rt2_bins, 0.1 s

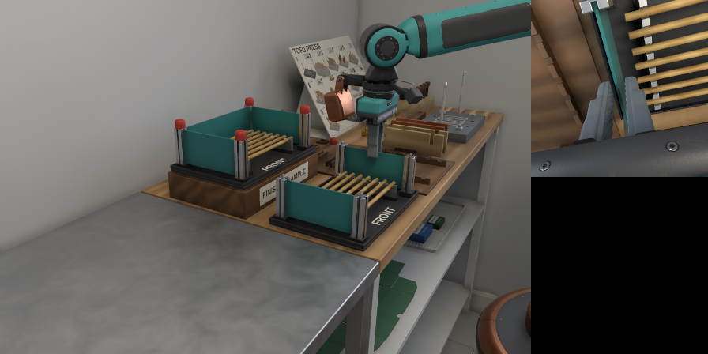R 457 399 97, 0 0 -100, -19 98 0, 14. Base. Camera -117 1295 439, 67 -65 -36, -70 -71 -1

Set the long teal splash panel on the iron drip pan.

0 134 127 138 127 128 134 190 128 128 128
